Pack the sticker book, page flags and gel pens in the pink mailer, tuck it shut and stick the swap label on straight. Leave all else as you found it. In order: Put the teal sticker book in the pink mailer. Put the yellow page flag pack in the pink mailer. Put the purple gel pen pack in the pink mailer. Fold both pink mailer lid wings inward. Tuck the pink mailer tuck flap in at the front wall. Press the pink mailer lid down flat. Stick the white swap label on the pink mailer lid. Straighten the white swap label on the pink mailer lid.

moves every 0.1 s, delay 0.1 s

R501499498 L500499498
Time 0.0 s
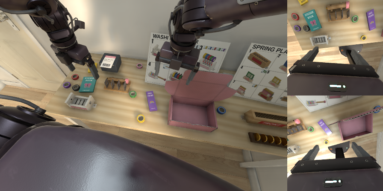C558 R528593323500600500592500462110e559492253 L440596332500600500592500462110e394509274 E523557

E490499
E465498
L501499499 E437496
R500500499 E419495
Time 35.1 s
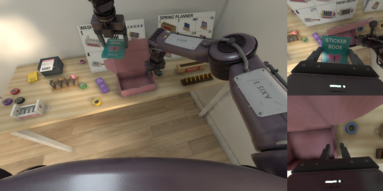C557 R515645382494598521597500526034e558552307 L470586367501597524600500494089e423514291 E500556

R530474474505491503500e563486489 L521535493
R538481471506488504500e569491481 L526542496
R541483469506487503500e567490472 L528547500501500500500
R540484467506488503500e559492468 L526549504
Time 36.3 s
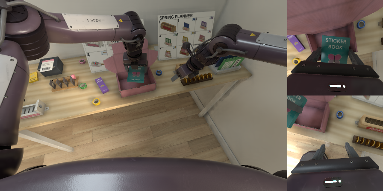C557 R546624357477591534583500556067e612541281 L490627370501597524600500495089e437535304 E500556

L498504502500497500500
L495512509500491500500
L491524516500484500500
L488537521500479500500e525542507
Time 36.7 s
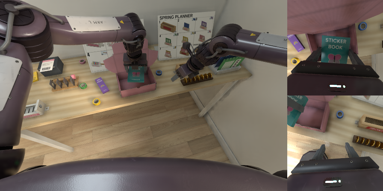C557 R546624357477591534583500556067e612541281 L490629372499597524600500502089e440538305 E500556

L490545517501482500500e523549505
L494551507501490500500
R499499498 L498544500
L499530498501499499500
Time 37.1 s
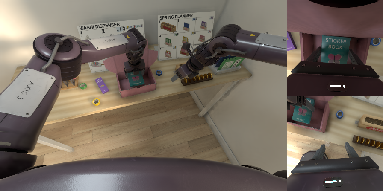C557 R546625356477591533583500556067e612541281 L486649379493597523597500526089e448556307 E500556

L498520498
L499516498
L500511498500501500516
L499506498
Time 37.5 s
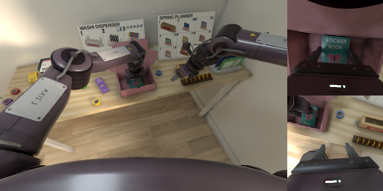C557 R546624357477591534583500556067e612541281 L486660380494597524596500527089e451563306 E500556

hold
hold
hold
hold
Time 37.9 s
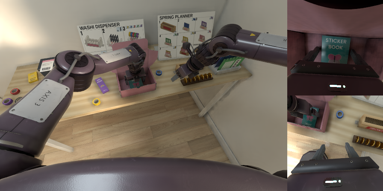C557 R546624357477591534583500556067e612541281 L486662380494597523596500526105e452565306 E500556

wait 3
L497498497
hold
hold
L499499497
hold
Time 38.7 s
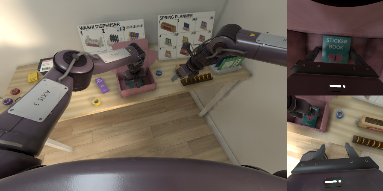C557 R546624357477591534583500556067e612541281 L486662379494597523596500526105e451564306 E500556

R499499498 L499498498
R492500493 L498489498
R483501487 L499477497
R472503478 L500463495500504500500
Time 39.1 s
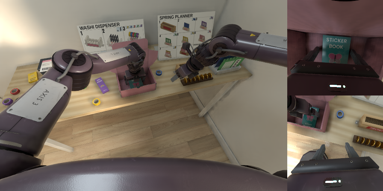C557 R545625355477591534583500556067e612542281 L486660379494597523596500526105e450563306 E500556

R463504470e490500511 L500451492500510500500
R457505466e485497515 L496445490500513500500
R455506465e480499519 L489447489500512500472
R456506466e478501520 L471464488498505500500
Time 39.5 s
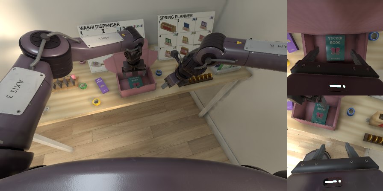C557 R530627344477591534583500556067e608541286 L486640377497597525599500514105e440550307 E500556

R459505468e475500520 L452483488497497499500
R467504474e477500517 L443494489497493499500
R476503482e483500512 L440498489497493499500
R488501490 L441499489497493499500
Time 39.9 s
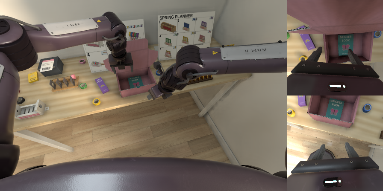C557 R513629331478591534583500556067e598541294 L468630372497598522599499515080e423543303 E500556

L442499489497493499500
R501499498 L443499489497493500500
L443499488497493500500
L442499489497493499500e476498483
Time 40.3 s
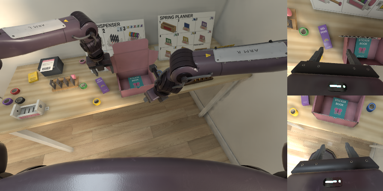C557 R510630328478591534583500556067e595541296 L442630368497598517597499525077e405543295 E500556

L442499490497493499500
L443498490498493500500
L443499489498492500500
L443499489497492499500
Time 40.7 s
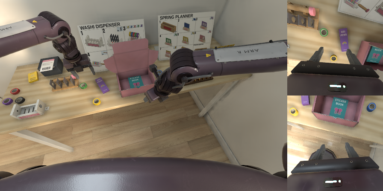C557 R510630328477591534583500556067e595541296 L416630364497599513594499535077e394543287 E500556

L443499489497493499500e492501492
L445499489498494500500e494500494
L448498490498494500500e498500498
L459498491498494500500e501503502
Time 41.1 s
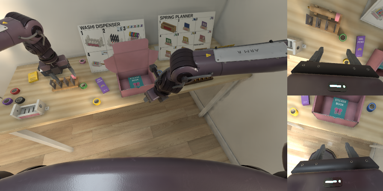C557 R510630328478591534583500556067e596541296 L391630359497600509589499545077e388544281 E500556

L472498494499496500500e503502504
L486499496e503502504
L496498498
hold
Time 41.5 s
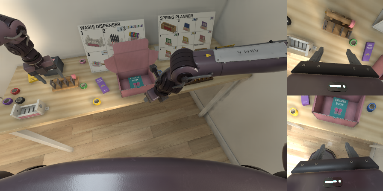C557 R511630328478591534583500556067e596541296 L377630357497600506586499551077e388544280 E500556

hold
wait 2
L502499499
L504499500
hold
